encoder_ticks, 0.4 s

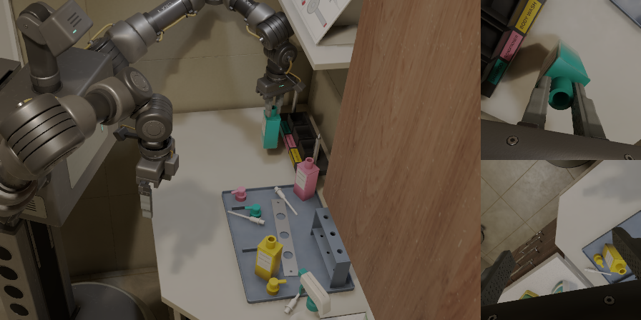R joints 148 22 -110 128 -58 44 -161, 361 -138 370, 0 0 -100, 0 100 0, 110. L joints 127 50 -135 97 -72 21 89, 510 451 201, 0 -1 -100, -68 -73 1, 24. Torso joints 756. Base. Camera 709 -1020 1327, -14 73 -67, 97 24 6
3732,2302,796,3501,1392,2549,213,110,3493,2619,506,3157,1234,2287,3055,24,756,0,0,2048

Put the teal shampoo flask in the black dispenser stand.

3732,2302,796,3500,1391,2549,212,110,3448,2586,433,2828,1213,2386,2780,18,756,0,0,2048
